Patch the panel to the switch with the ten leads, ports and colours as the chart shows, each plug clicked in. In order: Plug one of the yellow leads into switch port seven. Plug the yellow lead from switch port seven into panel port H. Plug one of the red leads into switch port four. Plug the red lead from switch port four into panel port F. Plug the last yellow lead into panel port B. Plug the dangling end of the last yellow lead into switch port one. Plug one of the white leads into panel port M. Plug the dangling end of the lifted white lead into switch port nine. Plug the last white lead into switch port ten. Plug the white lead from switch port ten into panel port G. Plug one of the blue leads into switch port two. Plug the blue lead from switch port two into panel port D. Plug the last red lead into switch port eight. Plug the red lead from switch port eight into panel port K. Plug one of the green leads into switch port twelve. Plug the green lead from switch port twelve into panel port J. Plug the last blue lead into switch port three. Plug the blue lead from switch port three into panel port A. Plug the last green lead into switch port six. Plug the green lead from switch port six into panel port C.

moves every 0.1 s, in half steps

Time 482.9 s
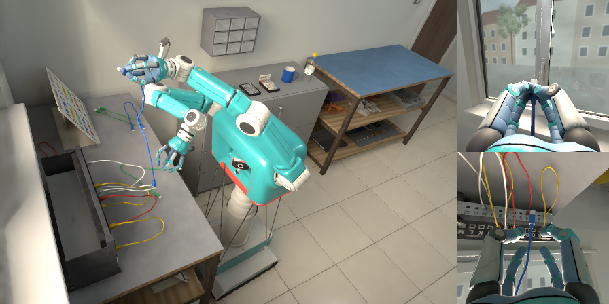C541 R472726477454573449514449415036t500476623i525500623m500525623r476500623e450697558 L446619463435472429461432562004t500504621i506500622m500486622r483500622e545658478

R515576510502508483500 Lm496534472r536504471
R513560509500506487500 Lm496534472r536504470
R509534504500504491500 Lm496534472r536504470
R505514503 Lm496534472r536504470
Lm496534472r536504470
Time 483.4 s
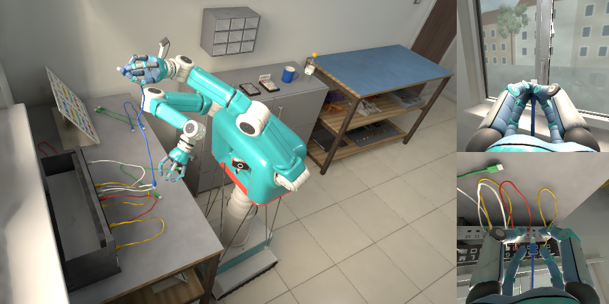C541 R475740479459578452504449414036t500476623i525500623m500525623r476500623e448705558 L446619463435472429461432562004t500504621i506500622m500486622r483500622e545658478

Lm496534472r536504470
Lm496534472r536504470
Lm496534472r536504470
Lm496534472r536504470
Lm496534472r536504470
Lm496534472r536504470
R497496496500502500500 Lm496534472r536504470
R488496483501508498500 Lm496534472r536504470
R478498473502512496500 Lm496533473r536504470
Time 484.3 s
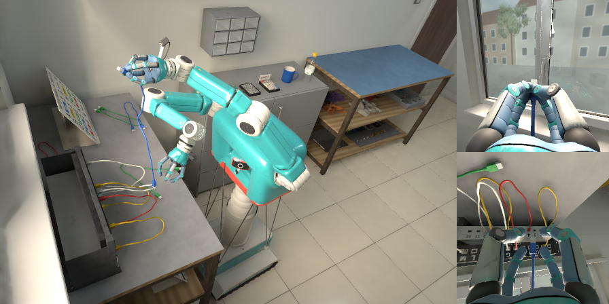C541 R474740477459578453502449414036t500476623i525500623m500525623r476500623e448705557 L446619463435472429461432562004t500504621i506500622m500486622r483500622e545658478

R473498469504512497500 Lm496533473r536504470
R471498472503510499500 Lm496533473r536504470
R474498476 Lm496533473r536504470
R478498482t500505500i494500500m500496500r504500500 Lm496533473r536504470
R487496491 Lm496533473r536504470
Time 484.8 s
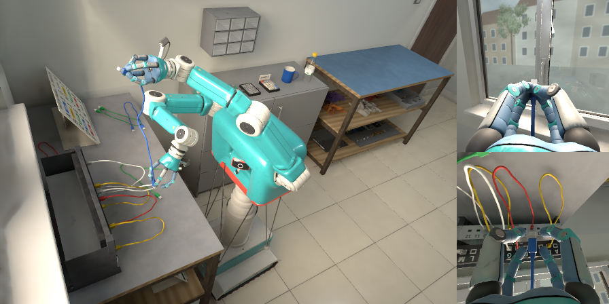C541 R466741470457579458495451413034t500476623i524500623m500524623r476500623e450706553 L446619463435472429461432562004t500504621i506500622m500486622r483500622e545658478

R494494495m500496500r504500500 Lm496533473r536504470
Rt500505500i494500499m500496500r505500500 Lm496533473r536504470
R500494500i494500499m500496500 Lm496533473r536504470
R500494500t500505500i495500500m500496500r505500500 Lm496533473r536504470
Rt500505500i495500500m500495500r505500500 Lm496533473r536504470
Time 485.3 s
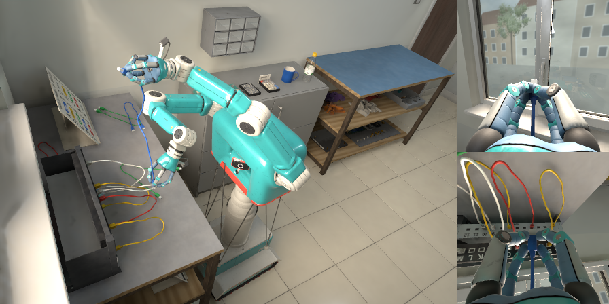C541 R465740469457579457495451413021t500484623i515500623m500519623r482500623e450706553 L446619463435472429461432562004t500504621i506500622m500486622r483500622e545658478

Rt500505500i496500500m500500501r500500499 Lm496533473r536504470
Rt500505500i495500500m500501500r499500500 Lm496533473r536504470
Rt500505500i494500500 Lm496533473r536504470
Rt500505500i494500500m500500499 Lm496533473r536504470
Rt500505500i499500500 Lm496533473r536504470
